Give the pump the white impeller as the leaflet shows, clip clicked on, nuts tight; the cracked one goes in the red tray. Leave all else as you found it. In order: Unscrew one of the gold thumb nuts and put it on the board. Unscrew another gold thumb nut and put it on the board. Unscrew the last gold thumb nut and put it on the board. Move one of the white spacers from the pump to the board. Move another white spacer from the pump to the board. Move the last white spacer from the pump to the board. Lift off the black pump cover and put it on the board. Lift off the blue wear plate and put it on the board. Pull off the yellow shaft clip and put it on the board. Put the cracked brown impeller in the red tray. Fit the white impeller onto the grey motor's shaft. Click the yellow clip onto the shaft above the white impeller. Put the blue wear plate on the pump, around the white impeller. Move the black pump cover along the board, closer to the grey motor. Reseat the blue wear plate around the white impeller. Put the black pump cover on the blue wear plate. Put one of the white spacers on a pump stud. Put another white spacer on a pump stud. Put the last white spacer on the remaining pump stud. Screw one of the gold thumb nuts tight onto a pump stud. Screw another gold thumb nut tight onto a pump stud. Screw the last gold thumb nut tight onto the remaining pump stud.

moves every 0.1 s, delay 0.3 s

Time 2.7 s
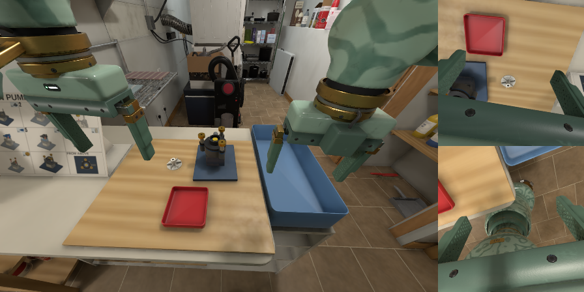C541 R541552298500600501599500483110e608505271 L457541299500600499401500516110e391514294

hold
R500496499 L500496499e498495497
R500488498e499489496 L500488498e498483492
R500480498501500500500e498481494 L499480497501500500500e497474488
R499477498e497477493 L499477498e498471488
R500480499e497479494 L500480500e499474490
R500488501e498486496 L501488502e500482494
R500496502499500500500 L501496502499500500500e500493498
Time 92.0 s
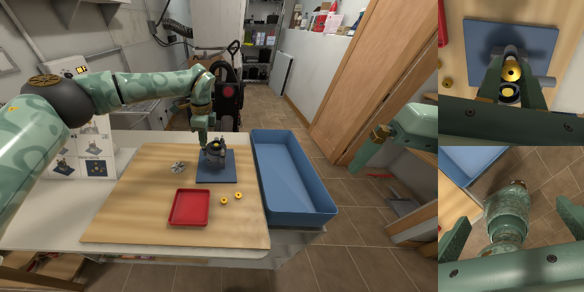C541 R579553293500600500588501453110e631514244 L487585359499600499501501600022e430526317

L500499500501470499500
L501499500501487499500
hold
hold
L500499500501500500510
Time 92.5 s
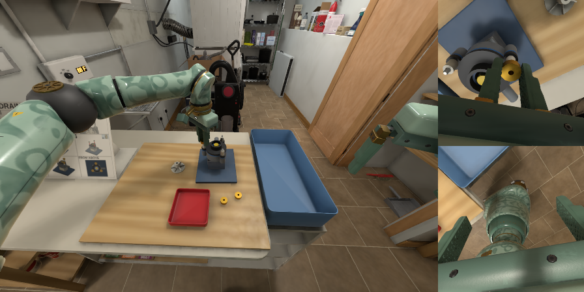C541 R579553293500600500588501453110e631514244 L487585359500600499429500571022e430529317

L500499500501500500509
hold
L500500499
L500500499500504500500
L500500499500517500500
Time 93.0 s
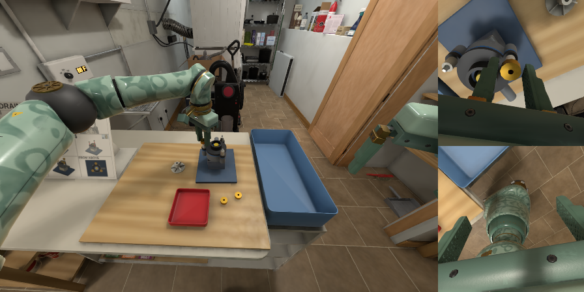C541 R579553293500600500588501453110e631514244 L487585360500600500429500570031e429529317

L500500499500533500500
L500499500499547501500
L500499500499556501500
L500499500500560501500
L500499499500561500500
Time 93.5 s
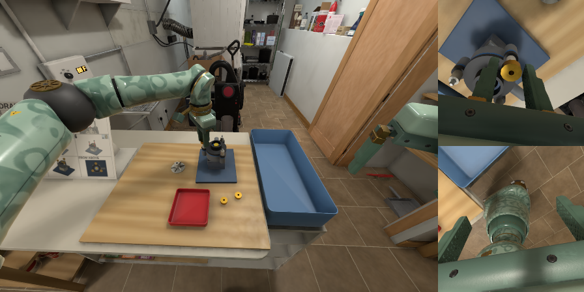C541 R579553293500600500588501453110e631514244 L487585359500600500456500590031e429529317

L500499499500561500500
L499499499500561501500
L500500500500561501500
L500499500500561501500
L500499500499561501500
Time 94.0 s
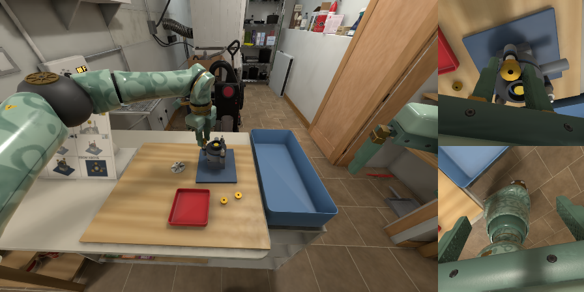C541 R579553293500600500588501453110e631514244 L487585359500600500569500573031e430525316

L500499500499561501500
L500500499500561500500
L499499499500561500500
L499499499500561501500
L500499500500561501500
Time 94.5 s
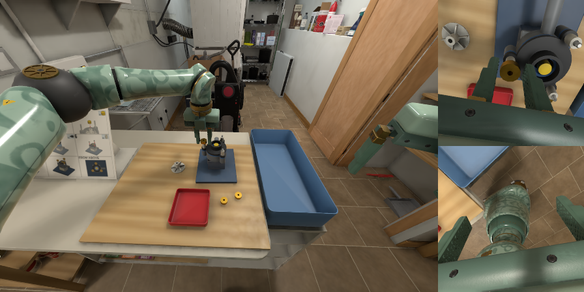C541 R579553293500600500588501453110e631514244 L487585360500600500595500469031e431523316

L500500500499561501500
L500499500499561501500
L500499499500561500500
L500499499500561500500
L499500499499561501500
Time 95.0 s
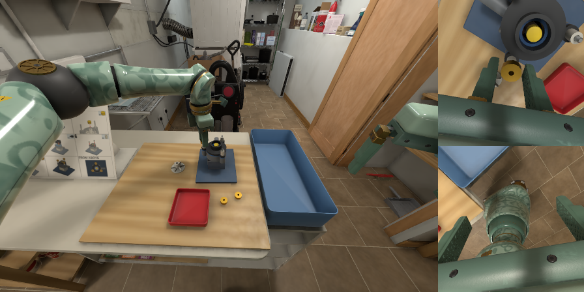C541 R579553293500600500588501453110e631514244 L487585360499600500513500401031e432521315

L500500500499561501500
L500499500500561501500
L500499500500558501500
L500499499499550501500
L500499499499539500487
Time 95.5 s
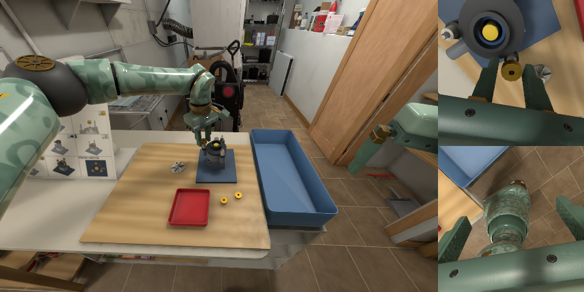C541 R579553293500600500588501453110e631514244 L487585360500600500423500436031e432519315

L500499500500522500500
hold
hold
L500499500500496500495
L500499499500482500500
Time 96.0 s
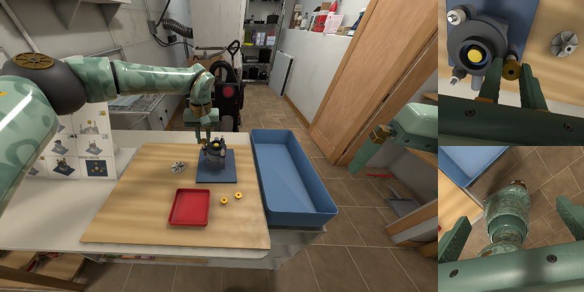C541 R579553293500600500588501453110e631514244 L487585360500600500400500500022e432519315

L500499499500467500500
L500499499501453499500
L500499500501444499500
L500499500501440499500
L501499500501439499500
